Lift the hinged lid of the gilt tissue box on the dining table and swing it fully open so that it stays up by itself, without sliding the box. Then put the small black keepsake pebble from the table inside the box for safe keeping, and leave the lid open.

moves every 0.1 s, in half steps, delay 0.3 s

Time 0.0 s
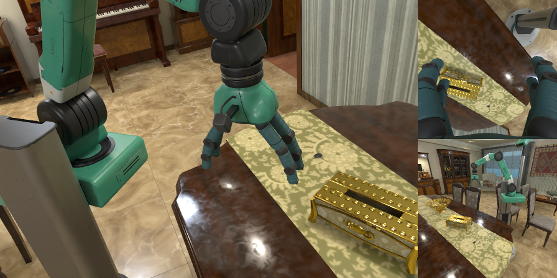C533 R503593368500600500409500542126t518426647i518574647m482574647r482426647e443505408

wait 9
Rt500501500i500499500m500499500r500501500
R506502507500494500500t500512500i500488500m500488500r500512500
R511506515499486497500
R524512530497474497500t500510499i500489499m500489499r500511499
R534518543493460495500t500507499i500490499m500490499r500510499
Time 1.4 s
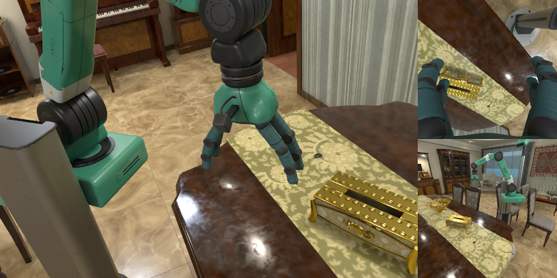C533 R503593369500600500409500542126t518427647i518573647m482573647r482427647e443505408

R549526560492446494500t500506500i500489500m500489500r500511500
R557532572490434492500t500506500i500488500m500488500r500512500
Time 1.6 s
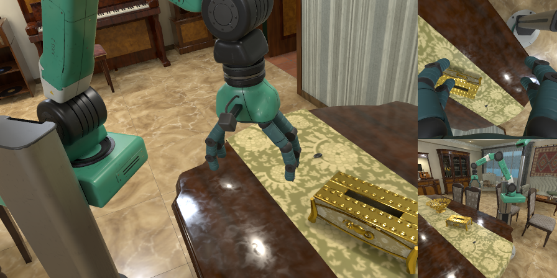C533 R505593370501600500407501536109t518437647i518562647m482562647r482438647e444505408

R561536578490428494500t500506500i500495500m500495500r500505500
R563538578488426493500t500507500i500495500m500495500r500505500
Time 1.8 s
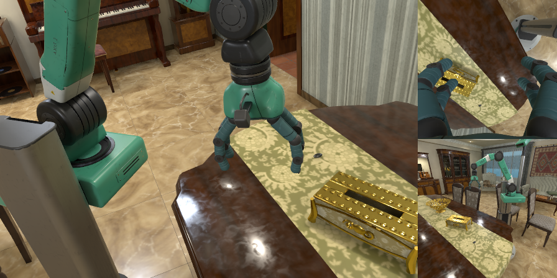C533 R508595375503600497402503522100t518441646i518557646m482557646r482443646e445505410

R563540578485426494500t500508500i500497500m500497500r500503500
R563540578485426494500t500499500i500493500m500493500r500507500
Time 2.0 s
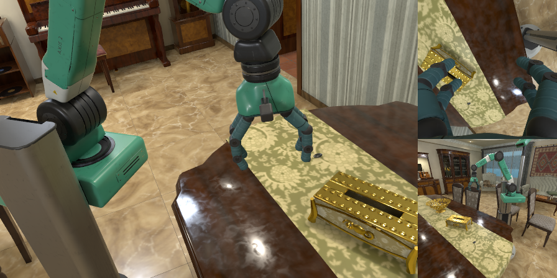C533 R515599382506600495400506498089t518445647i518550647m482550647r482450647e447506413

R563542578483428495500t500501500i500498500m500498500r500502500
R563544576482428497500i500498500m500498500r500502500
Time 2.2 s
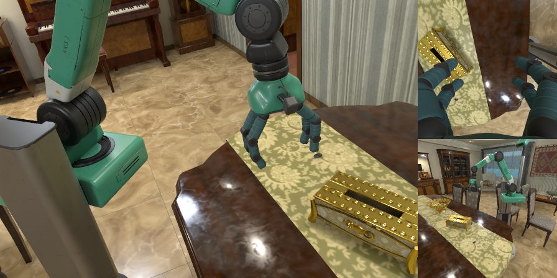C533 R521603390510599493404507473083t518449646i518548647m482548647r482452647e450506416

R561546578479428498500t500507500i500493500m500493500r500507500
R561546578479428498500t500503500i500501500m500501500r500499500
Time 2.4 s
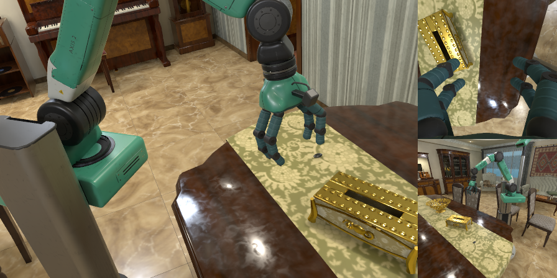C533 R527607398513599490414506449079t518450647i518545647m482545647r482455647e454508420

R560546575478428500500
R560548575478428501500
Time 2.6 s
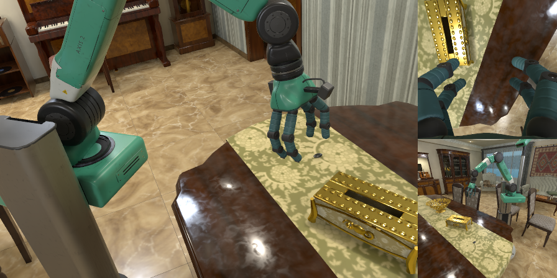C533 R534611405517598487430503429077t518451646i518544647m482544647r482456647e458510423

R560552573475430503500
R559554572473432502500
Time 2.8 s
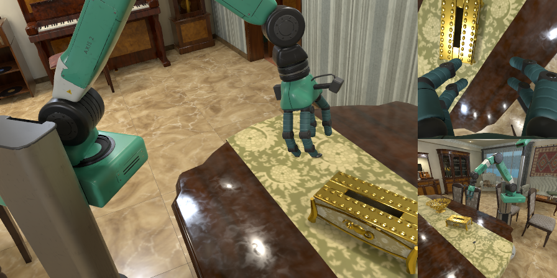C533 R540616413521597484449497414072t518454647i518542647m482542647r482458647e463513427

R559556572473430502500i500501500m500501500r500499500
R557558572472430504500
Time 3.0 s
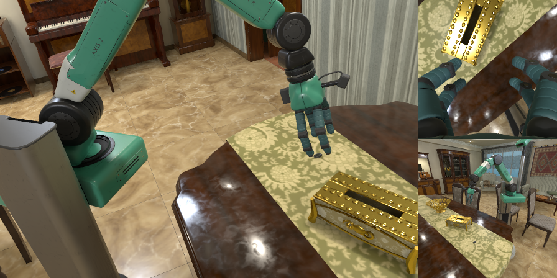C533 R546620420524595482472489405075t518454646i518545647m482545647r482455647e468516431

R554562568470432505500
R551568565467434506500
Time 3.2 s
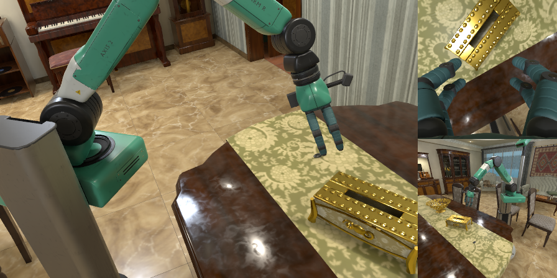C533 R552626427528594479495479402075t518454646i518545647m482545647r482455647e473521436

R548574561467434506500
R545576554468436508500
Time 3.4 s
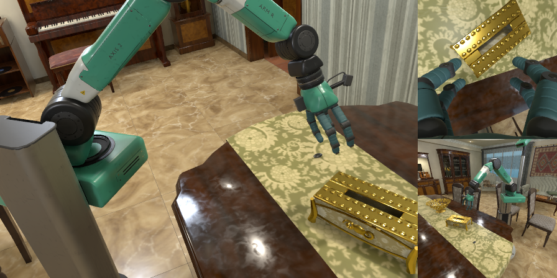C533 R559633436532592476525468409076t518454647i518546647m482546647r482454647e480529443

R533572540471444507500
R520562526476456505500
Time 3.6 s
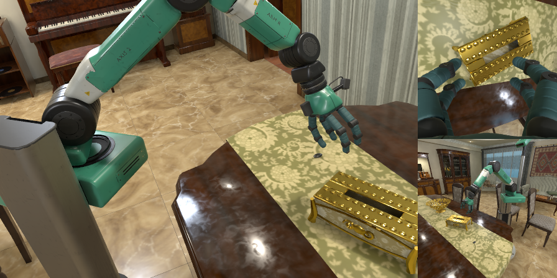C533 R563639440534590474540461417076t518454647i518546647m482546647r482454647e482533445

R510546513483470504500
R504530506490480502500
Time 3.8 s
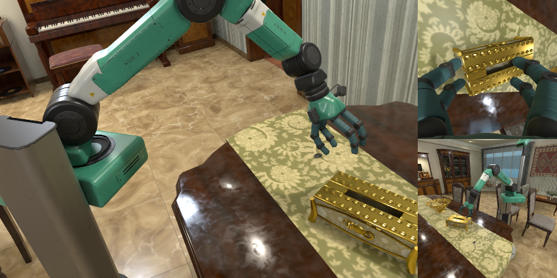C533 R567646445537588472558454433076t518454647i518546647m482546647r482454647e487540450

R502514501
hold
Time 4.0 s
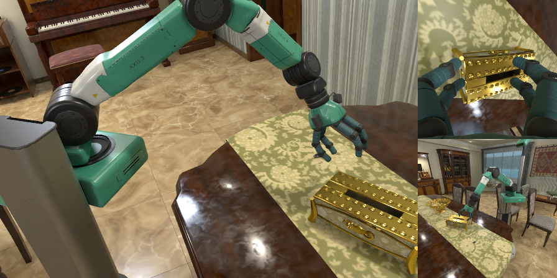C533 R569652447540587471568450446076t518454647i518546647m482546647r482454647e489546453

R498500499500500500500
hold
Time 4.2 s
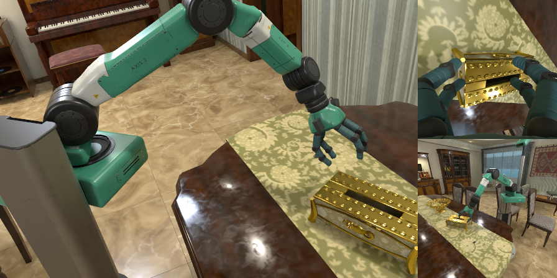C533 R569655448541586470571450451076t518454647i518546647m482546647r482454647e490548454

R500500500
R503512499
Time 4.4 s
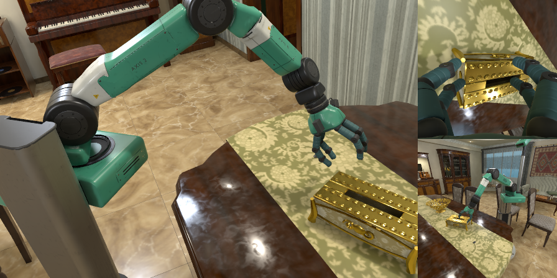C533 R569655448541586471571450451076t518454647i518546647m482546647r482454647e491548454

R507532499
R509548499
R510552498
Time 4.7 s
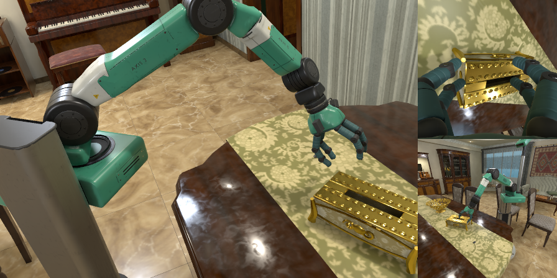C533 R569655448541586471571450452076t518454647i518546647m482546647r482454647e491548454

R509544495
R509530493
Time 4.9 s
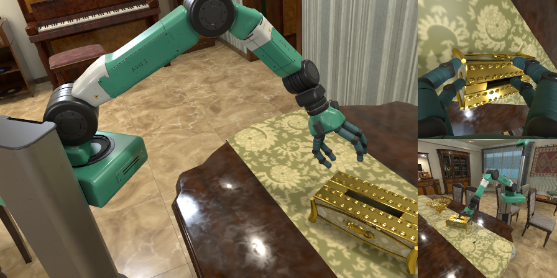C533 R570658448541586471571450451076t518454647i518546647m482546647r482454647e492550454

R508516492
R508506492
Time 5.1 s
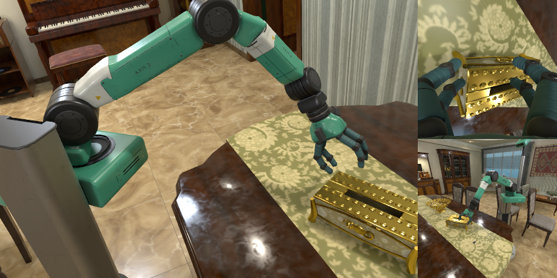C533 R571663448541586470571450451076t518454647i518546647m482546647r482454647e493555454

R505498493
R503492497
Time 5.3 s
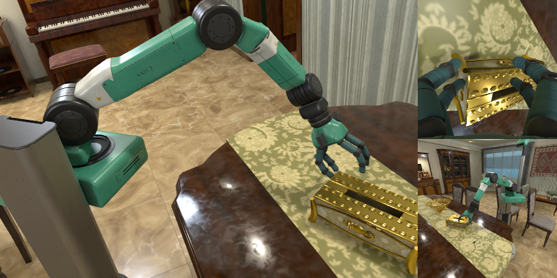C533 R572666447541586471571450451076t518454647i518546647m482546647r482454647e495558454

R501490498
R501488498
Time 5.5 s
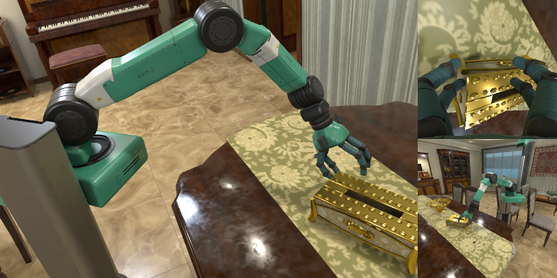C533 R573667446541586471571450451076t518454647i518546647m482546647r482454647e495559453

R501488498r500502500
R501486498
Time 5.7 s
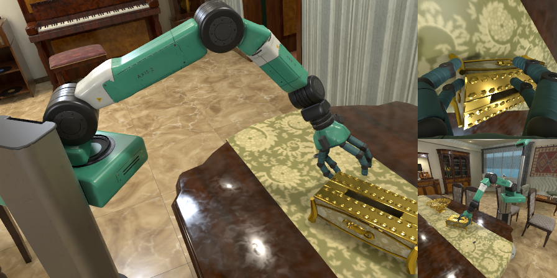C533 R573667446541586471571450451076t518454647i518546647m482546647r482453647e495558453

R501482498r500503500
R499476497
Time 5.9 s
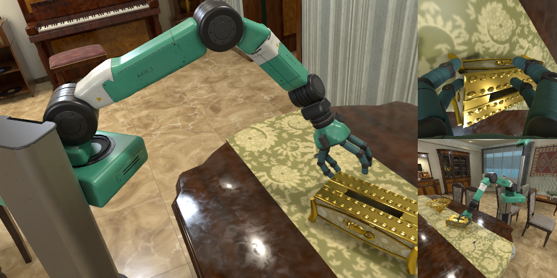C533 R573665446541586471571450451076t518454647i518546647m482546647r482452647e495558453

R498470495r500504500
R497464492
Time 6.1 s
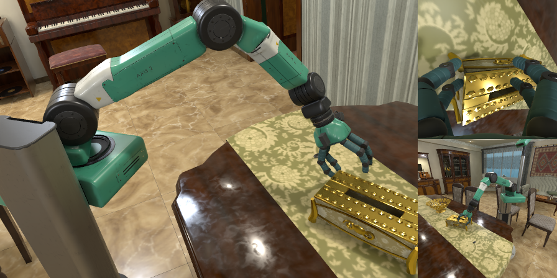C533 R573664446541586471571450451076t518454647i518546647m482546647r482452647e495557453

R494458489
R488452486r500505500
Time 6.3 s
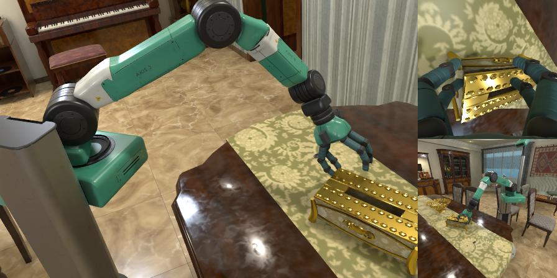C533 R573662445541586471571450451076t518454647i518546647m482546647r482452647e494555452

R483450480
R476448475
